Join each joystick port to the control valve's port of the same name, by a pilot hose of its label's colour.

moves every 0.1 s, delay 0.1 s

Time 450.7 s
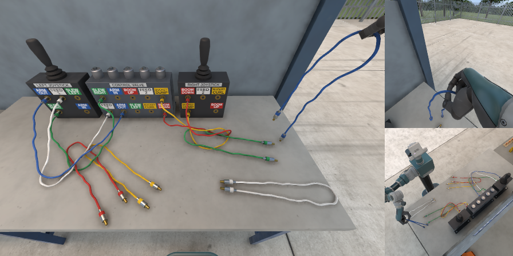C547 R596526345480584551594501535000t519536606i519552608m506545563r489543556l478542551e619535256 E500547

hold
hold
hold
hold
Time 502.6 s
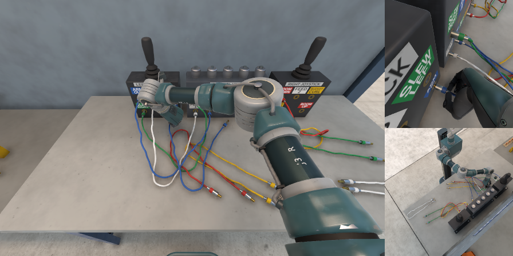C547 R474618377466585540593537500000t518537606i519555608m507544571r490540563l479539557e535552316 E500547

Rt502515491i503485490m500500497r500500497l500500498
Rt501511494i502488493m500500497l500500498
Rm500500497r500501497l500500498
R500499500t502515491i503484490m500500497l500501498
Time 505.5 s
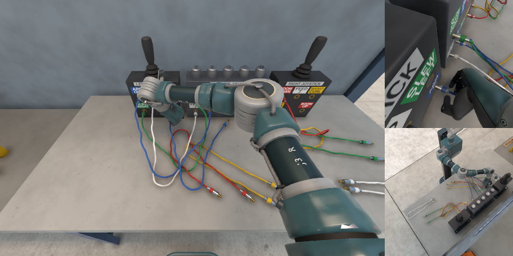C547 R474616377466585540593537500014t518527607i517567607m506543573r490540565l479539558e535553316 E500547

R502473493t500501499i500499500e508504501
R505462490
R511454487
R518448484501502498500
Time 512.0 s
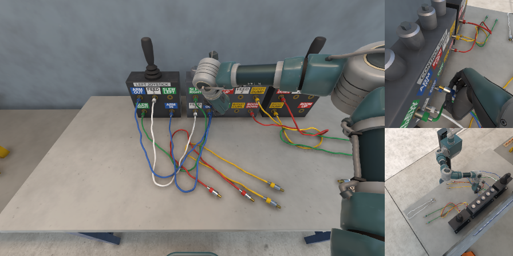C547 R518598374466582545593538501001t517536605i518559608m506545562r490543556l478542551e575531306 E500547

R497501509496497499500
R497500508
R498499507499499500500
R499499505
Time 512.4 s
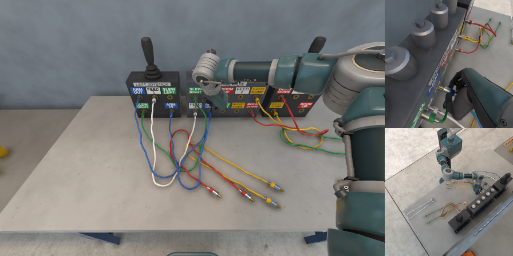C547 R517599378465584540593537502002t517536605i518559608m506545562r490543556l478542551e573532307 E500547

R500499505
R499500504
R499500503
hold
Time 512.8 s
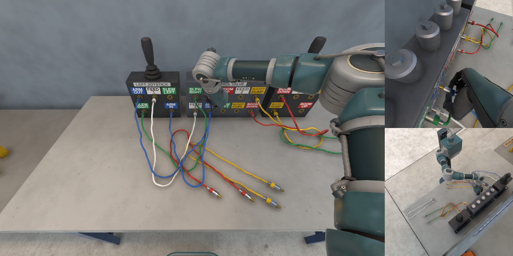C547 R517599380464585540593538503001t517536605i518559608m506545562r490543556l478542551e571533308 E500547

hold
hold
R499498501500501500500
R498496502500502500500
R498496505
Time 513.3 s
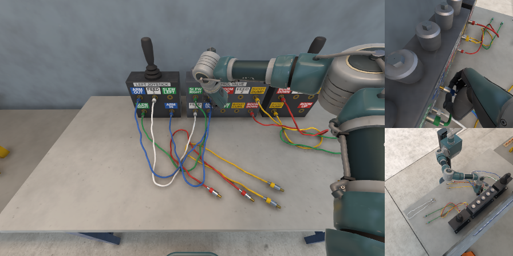C547 R517599381465584540593538502001t517536605i518559608m506545562r490543556l478542551e571533308 E500547

R497497508
R496497511
R495498513t506525484i507473477
R495496515
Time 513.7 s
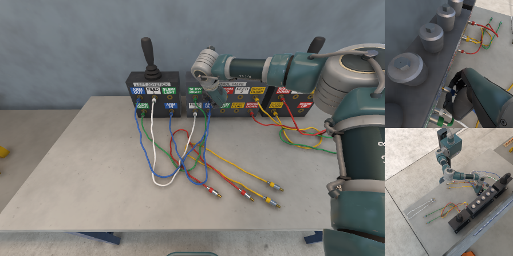C547 R517599383465585540593538500001t516536605i518560608m506545562r490543556l478542551e569533310 E500547

R495496516t506524483i507472479
R494497515
R494496512
R496496510
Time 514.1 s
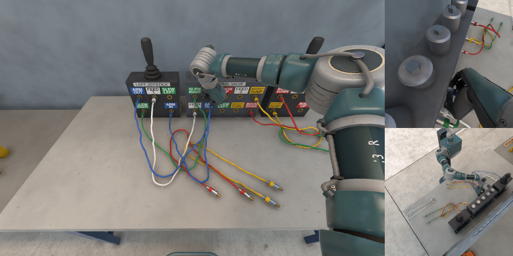C547 R516598387466585540593538500001t515538603i518562607m506546562r490543556l478542551e566534311 E500547

R497496509
R498497505
R498497502
R497497501
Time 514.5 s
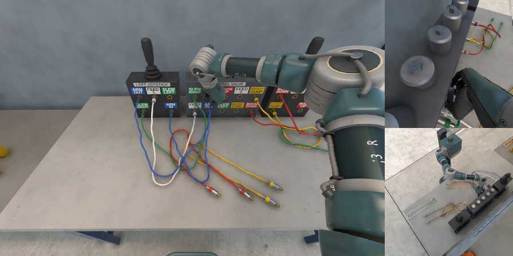C547 R516598387465585540593538500000t515539603i518562608m506546562r490543556l478542551e566534311 E500547

R497497502
hold
hold
R498498500t503512493i503483491
R498498498t499500500i500499500
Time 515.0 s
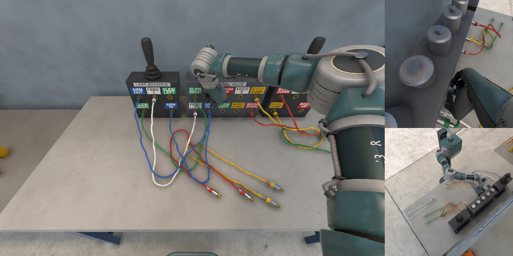C547 R517598386465585540593538500000t515538603i518562608m506546562r490543556l478542551e567534310 E500547

R498498498t499499500i499500500
R498497498t499499500i498501500
R499494496t500498500i499501499
R499488494t500497501i499501499
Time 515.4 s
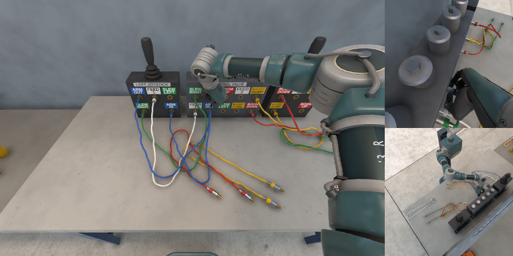C547 R517598385465584541593538500003t515537604i518564609m506546562r490543556l478542551e568533309 E500547

R501479491t501493502i499502498m500499504r500498504l500498503
R505471486m500499506l500499503
R514465480500500499500t502495501r500498507l501498506e519480485
R525464475500500499500i500499501m500500506l501499503e527478479
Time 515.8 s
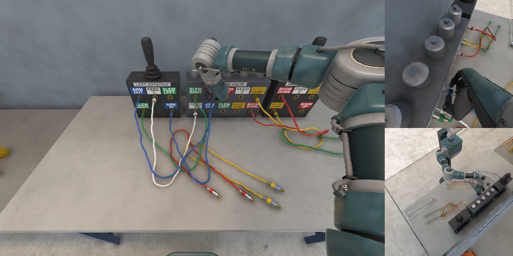C547 R518590382465584541593538501010t516531605i517567607m506544566r490541558l478541553e571529307 E500547

R536467470501499498500t501498501i500499501m500500505r500500503
R544473468501498497500m500499505r500500502l500500502
R549480467502497495500r500500502
R551487468502497495500r500500502
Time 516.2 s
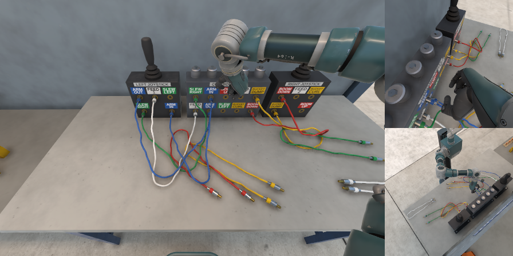C547 R532577371467585542593535503012t517528606i517566608m506544572r490541563l479540556e586522296 E500547

R553493469502496495500m500500501r500500502l500500502
R554498470503496494500
R555502471503496494500
R555504472503496495500l501499501e536521451
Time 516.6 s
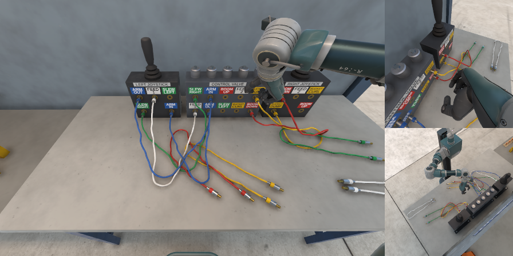C547 R555573358471585543595528509012t517528607i517566608m506543574r490541566l478540559e604525279 E500547

R555506473503497495500
R554508474503497495500
R549510476502497496500
R543509480502498497500
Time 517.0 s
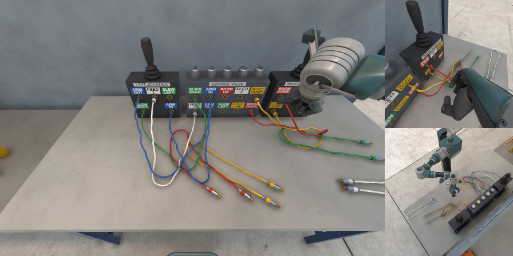C547 R579576347474585546597521515012t517528607i517566608m506543574r490541566l479539560e619536258 E500547

R530507486
R519505491
R508502495500500499500
R502500498
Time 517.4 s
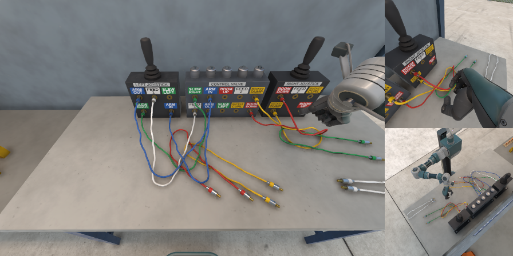C547 R593580341475585547597518518012t517528607i517566608m506543574r490541566l479539560e623547245 E500547

hold
hold
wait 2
B500498500
B500492500
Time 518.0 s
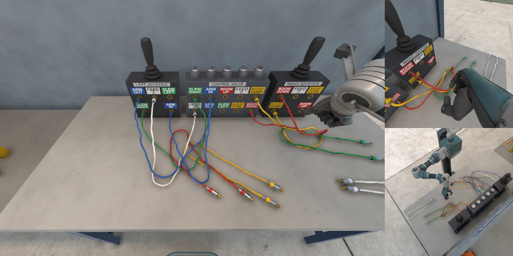C547 R594580341476585546597518518012t517528607i517566608m506543574r490541566l479539560e623547244 E500547

B500484500
B500475500
B500467500
B499461500
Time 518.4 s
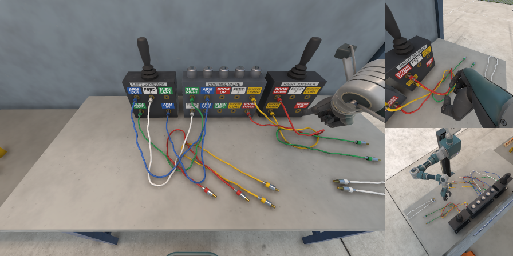C547 R595580341476585547597517518012t517528607i517566608m506543574r490541566l479539560e624547244 E500547

B499457500
B499454500
B500453500
B500453500
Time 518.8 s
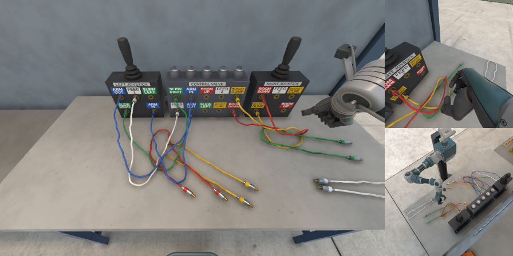C547 R594580341476585547597518518012t517528607i517566608m506543574r490541566l479539560e624547244 E500547

B500455500
B499458500
B499463500
B500469500
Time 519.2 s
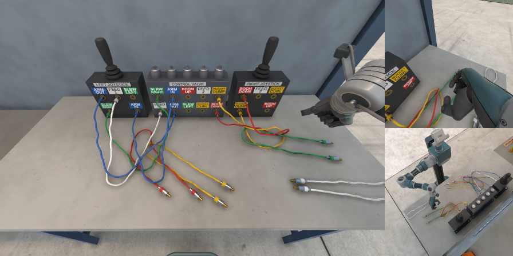C547 R594580341476585546597518518012t517528607i517566608m506543574r490541566l479539560e623547244 E500547

B500476500
B500484500
hold
hold
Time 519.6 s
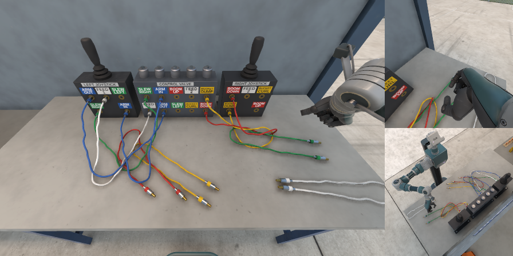C547 R593580341476585546597518518012t517528607i517566608m506543574r490541566l479539560e622547244 E500547

hold
hold
hold
hold
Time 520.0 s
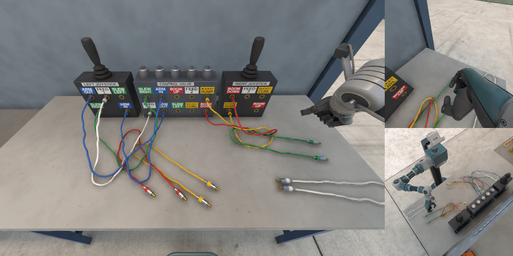C547 R594580341476585547597517518012t517528607i517566608m506543574r490541566l479539560e624547244 E500547

hold
hold
hold
R501503500500502500500
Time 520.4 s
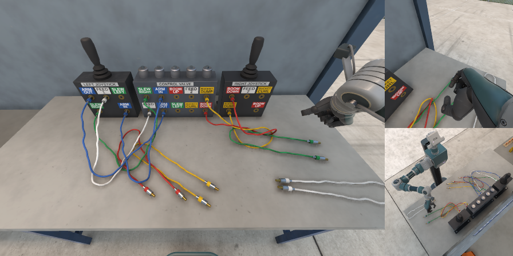C547 R594580341476585547597518518012t517528607i517566608m506543574r490541566l479539560e623547244 E500547

R504507501500504499500
R505510501500511499500
R505512501500518498500
R505513503500525497500
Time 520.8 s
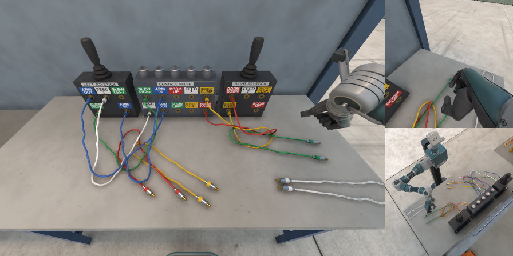C547 R596583342482585549598517507012t517528607i517566608m506543574r490541566l479539560e623546246 E500547

R506515503499531497500
R507517504498536497500
R508518504498538497500e481484545
R508518505497539497500e477487547
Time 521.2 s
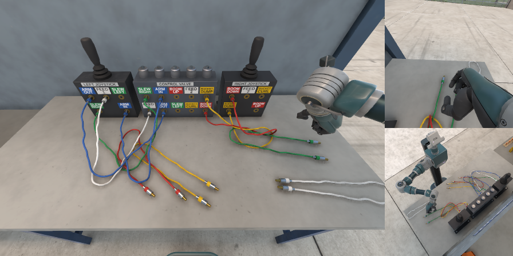C547 R600590343509587549592513462012t517528607i517566608m506543574r490541566l479539560e619540260 E500547

R508517505497539497500
R509518505497539497500
R510519506497538498500
R512521506497538499500
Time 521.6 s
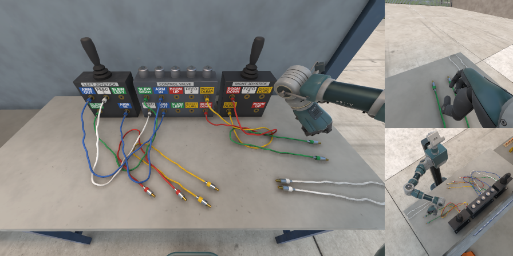C547 R606598345536588532557507418012t517528607i517566608m506543574r490541566l479539560e609538278 E500547

R513523507497537499500
R516526506497532499500
R517527506498525500500
R516522503499515500500
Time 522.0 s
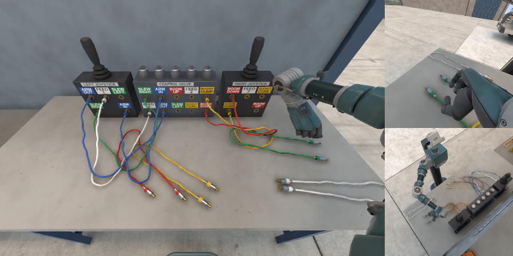C547 R612609347547588507511502401012t517528607i517566608m506543574r490541566l479539560e599545292 E500547

R512515501
R506507499
hold
hold
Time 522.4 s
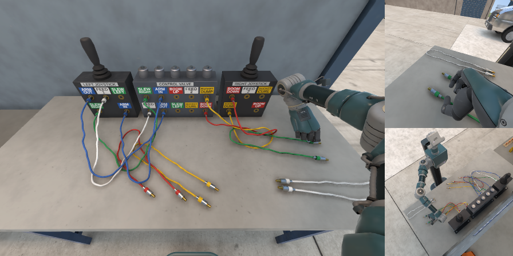C547 R617615348547588502502501400012t517528607i517566608m506543574r490541566l479539560e595550296 E500547

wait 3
R498499499
R497499499
hold
hold
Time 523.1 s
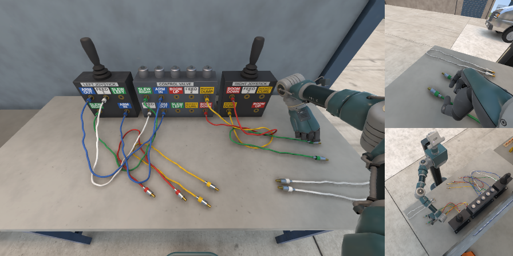C547 R616615348547588502502501400012t517528607i517566608m506543574r490541566l479539560e595550296 E500547

hold
R507503498
R515508497
R520517498500501500500
R519523499
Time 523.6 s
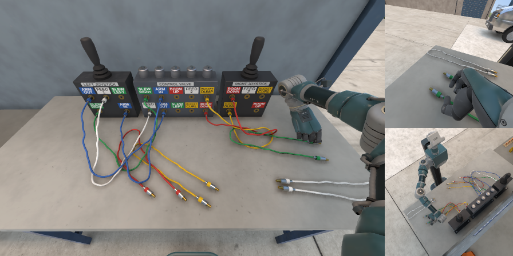C547 R619617348547588502502501400012t517528607i517566608m506543574r490541566l479539560e596551295 E500547

R514524500501501500500
R508520499
R503514499
R501508499
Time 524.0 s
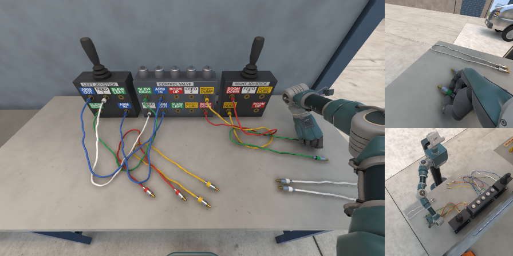C547 R626626348547588502501502400012t517528607i517566608m506543574r490541566l479539560e594557297 E500547

R500503499500500500500
hold
R499502499
hold
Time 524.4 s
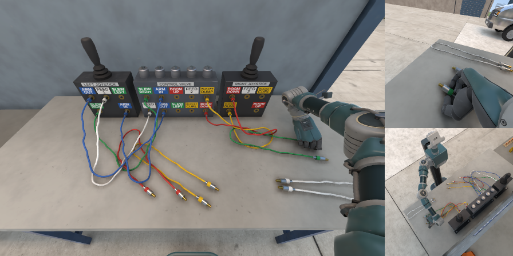C547 R627628348547588502501502400012t517528606i518566608m506543574r490541566l479539560e593559298 E500547

Rt500503500i500497500
R499499498t500505500i500495500
R500497498
Ri501496500
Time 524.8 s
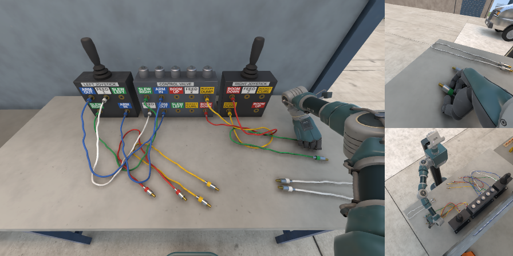C547 R627628348547588502501502400009t518530606i518564607m506543574r490541566l479539560e593558298 E500547

R499497498i501495500
Rt500497500i500499500
Rt501510495i502489494m500500499r500500499l500501498
Rt503522487i504480486m500500497r500500497l500500497
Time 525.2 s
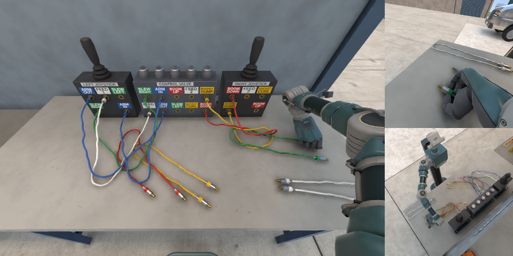C547 R627628348547588502501502400006t517531607i518560608m506543574r490541566l479539560e593558297 E500547

Rt504529481i506475480l501500497
Rm500500497r500500497l501500497
Ri506475481m500500497r500500497
Rt505526483m500500497l500500498
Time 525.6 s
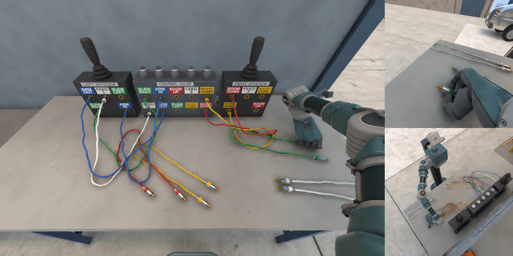C547 R627628348547588502501502400001t517535604i519559606m506543571r490540563l479539557e593558297 E500547

R499496499m500500497r500500497l500500498
R499491499m500500497l500500498
R500484498
R500478496m500500497r500501497l500501498
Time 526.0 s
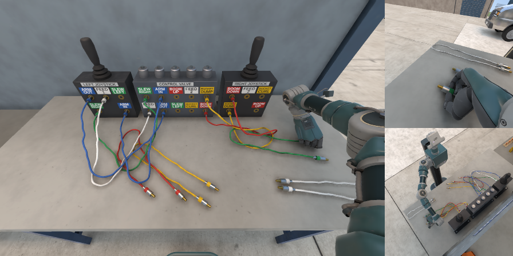C547 R627626348547588502501502400000t517536605i518559607m506544567r490540560l479539554e594557297 E500547

R497473488500499500500
R493471479501497500500e523477477
R490472469502493500500m500501498r499501499l500501499e530475467
R486474462503489500500e533480458
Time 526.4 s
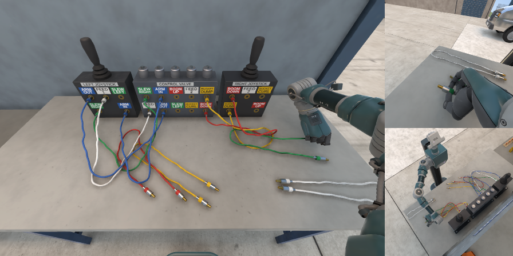C547 R626616344547588503503502400000t517536605i518559607m506544564r490541557l479540552e600550290 E500547

R482477459503485500500
R478477459503483501500r500501499l500501499
R475476462503483501500
R472475465503483501500e515491464
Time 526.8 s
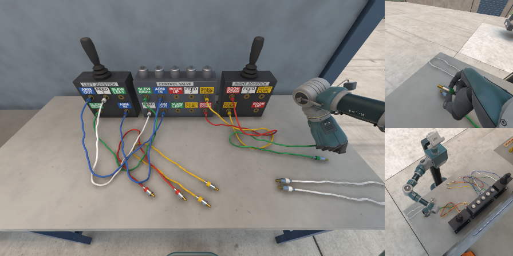C547 R619606329544588517523507403001t517536605i518559607m506545563r490542556l478541551e614543271 E500547

R469473471502484501500e508481473
R466471477502485501500e503475480
R464470483501485501500e498474489
R463469488501486501500e495473495
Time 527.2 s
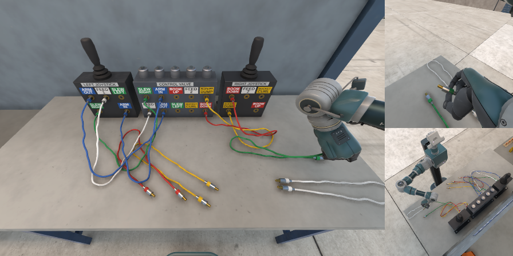C547 R606595317538587531545512411001t517536605i518559607m506545563r490543556l478542551e618537259 E500547

R462467493500486501500e493474500
R462467496500486501500e490474503
R462467499501487501500e488474506
R462466501501487501500e486474507
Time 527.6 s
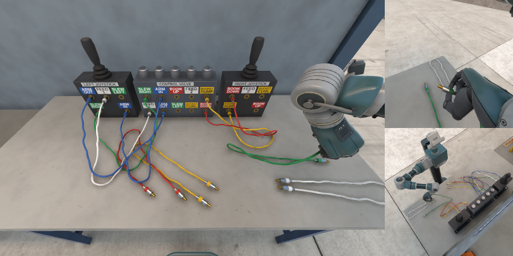C547 R591582314529587539562514423001t517536605i518559607m506545563r490543556l478542551e615525259 E500547

R462466503500487501500e486475508
R463467504500487501500e484475508
R463466506501487501500e483475507
R464466506501487501500e482477506
